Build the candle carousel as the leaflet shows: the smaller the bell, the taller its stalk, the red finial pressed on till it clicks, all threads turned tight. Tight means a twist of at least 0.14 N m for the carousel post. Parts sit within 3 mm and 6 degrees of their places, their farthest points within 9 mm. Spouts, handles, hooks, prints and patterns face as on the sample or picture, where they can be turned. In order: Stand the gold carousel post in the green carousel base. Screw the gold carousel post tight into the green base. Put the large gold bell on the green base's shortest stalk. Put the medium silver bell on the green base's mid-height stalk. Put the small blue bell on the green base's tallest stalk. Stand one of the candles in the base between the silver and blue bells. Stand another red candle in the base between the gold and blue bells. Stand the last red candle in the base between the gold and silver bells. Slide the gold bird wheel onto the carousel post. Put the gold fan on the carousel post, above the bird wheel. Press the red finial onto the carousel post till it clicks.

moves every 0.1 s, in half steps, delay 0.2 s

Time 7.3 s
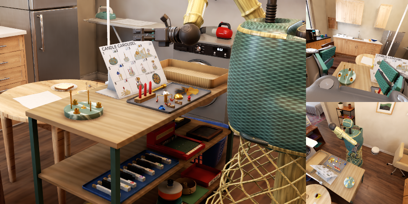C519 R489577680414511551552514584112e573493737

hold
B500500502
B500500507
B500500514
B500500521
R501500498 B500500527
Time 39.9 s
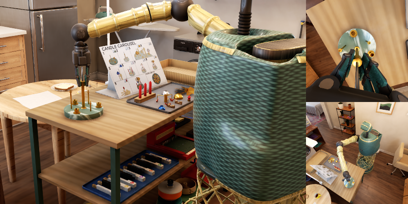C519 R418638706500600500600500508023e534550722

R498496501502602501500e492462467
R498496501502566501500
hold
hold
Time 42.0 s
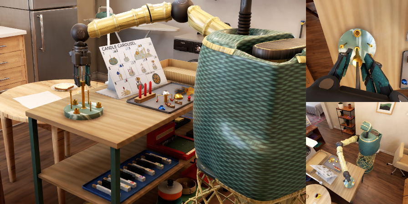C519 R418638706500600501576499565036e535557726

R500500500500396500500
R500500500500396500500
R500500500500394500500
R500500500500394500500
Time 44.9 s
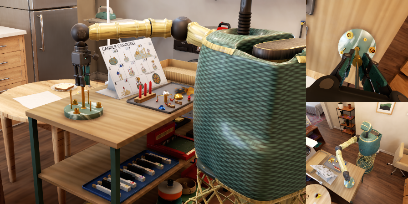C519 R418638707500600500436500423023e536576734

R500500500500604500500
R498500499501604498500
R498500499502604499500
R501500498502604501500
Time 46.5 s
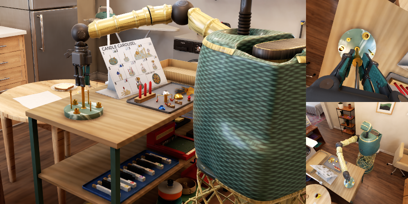C519 R418638706500600500565500576023e535555726

R498500499500604500500
R500500500500606500500
R500498500500608500500
R498498499501608498500
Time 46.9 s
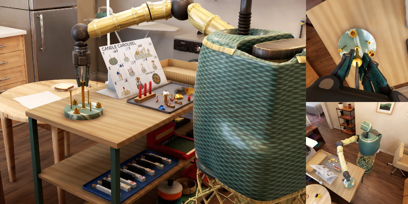C519 R418638706500600500600500506023e534549721

R499498498501600498500
R501498498502562501500
R501498498502522501500
hold
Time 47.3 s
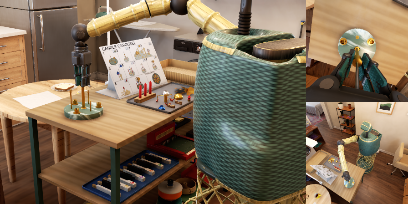C519 R418638706500600500577500437023e533543716

hold
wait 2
R500498500500500500513
hold
hold
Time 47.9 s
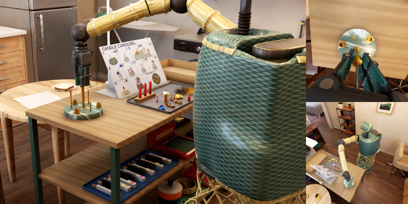C519 R418638706500600501574500433023e533543716

hold
hold
hold
R501500498500454500500
R501502498500410500500
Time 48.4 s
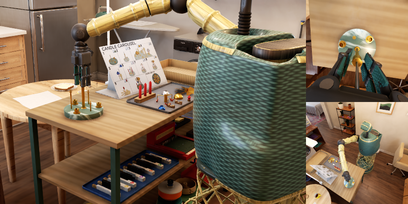C519 R418638706500600501574500433036e533543716

R499502502500394500500
R499502502500392500500
R500500500500392500500
R501500498500394500500
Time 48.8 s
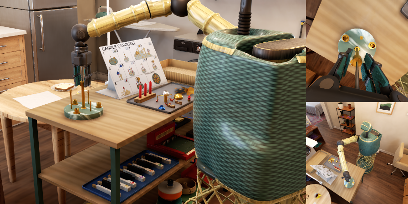C519 R418638706500600501600500491036e534550722

R502500501500396500500
R500500500500394500500
R500500500501396498500e497522510
R500500500500396500500
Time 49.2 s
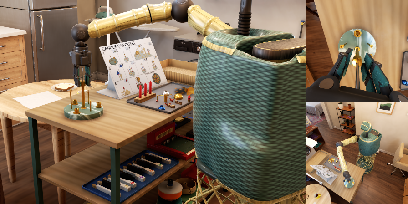C519 R418638706500600500575500566036e535557727

R500500500500394500500
R500500500500396500500
R500500500500396500500
R501500498500394500500
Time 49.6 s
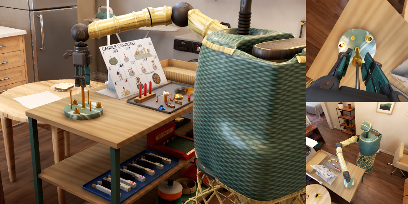C519 R418638706500600501506499600036e535562729

R500500500500394500500
R500500500500394500500e499534512
R498500499500396500500
R500500500500396500500
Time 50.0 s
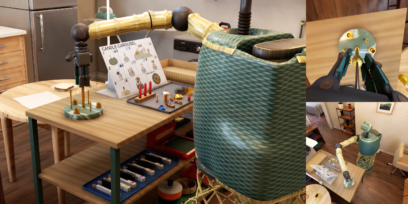C519 R418638707500600501433499574036e536568732

R500500500500398500500
R500500500501398498500
R500500500501400498500
R501500498500400500500
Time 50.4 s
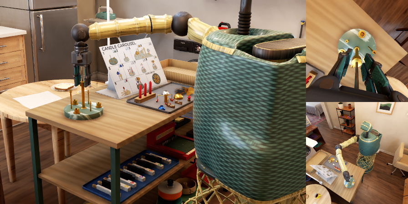C519 R418638707500600500400500505036e536573733

R500500500500400500500
R500498500500398500500
R500500500500402500500
R501502498500434500500
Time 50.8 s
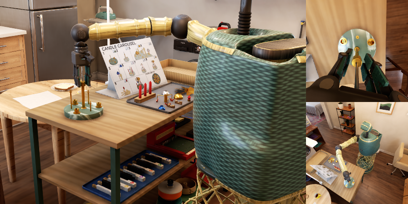C519 R418638707500600501424501435036e536576734

R501500498500474500500
hold
hold
R500500500500500500464
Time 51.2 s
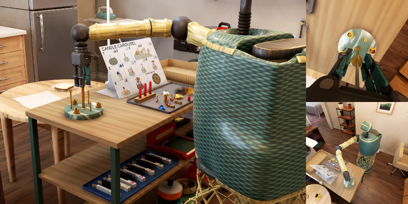C519 R418638707500600501455500411036e536577734

hold
hold
hold
hold
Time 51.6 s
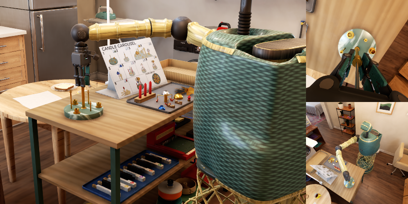C519 R418638707500600501455501411023e536577734

hold
R500498500500544500500
R498498499500586500500
R498498499500600500500e498472491
R500498500500604500500
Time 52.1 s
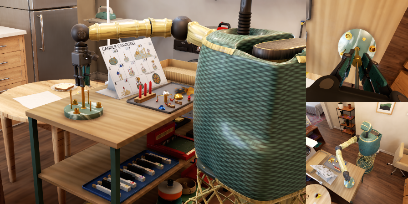C519 R418638707500600500430501429023e536576734

R500498500502604501500
R500498500502604501500
R498498499500606500500
R498498499500606500500
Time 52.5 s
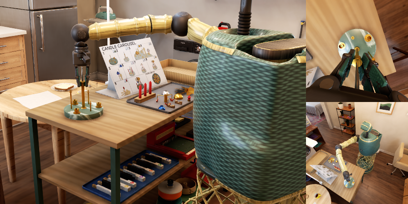C519 R418638707500600501400500500023e536570733

R498498499500606500500
R498498499500606500500
R498498499502604501500
R500498500502604501500
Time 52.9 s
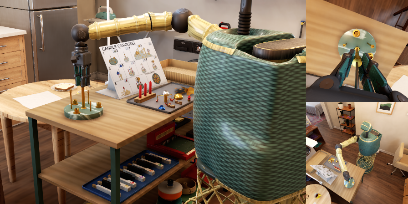C519 R418638707500600500430500571023e536566731

R500498500500604500500
R498498499500606500500
R499498498502606501500
R499498498502604501500
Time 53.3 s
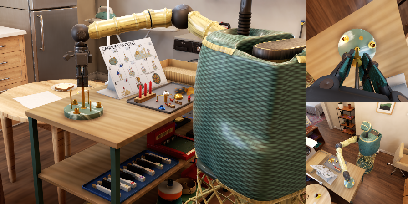C519 R418639706500600500502500600023e535561729

R500498500500606500500
R500498500500606500500
R499498498502604501500
R499498498502604499500
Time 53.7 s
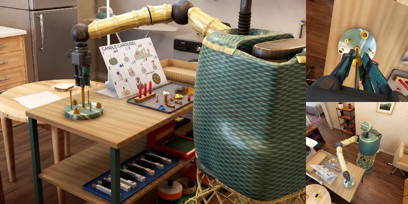C519 R418639706500600500573500569023e535555726

R499498498501606498500
R500498500500606500500
R500498500500608500500
R498496499500608500500e491460464
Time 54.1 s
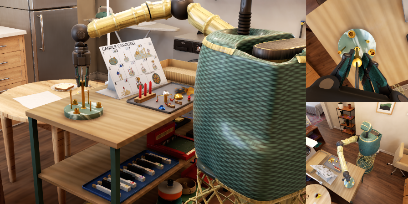C519 R419639706500600500600500495023e534549721

R499496498502598501500
R499496498502562499500
hold
R500496500500504500500
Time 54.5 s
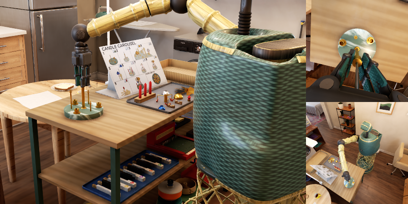C519 R418639706500600501576500435023e532542715

hold
hold
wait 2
R499496498499498502513
hold
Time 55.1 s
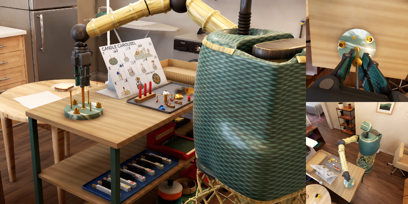C519 R418639706501600501574500433023e532542715

R500498500500500500500
hold
hold
hold
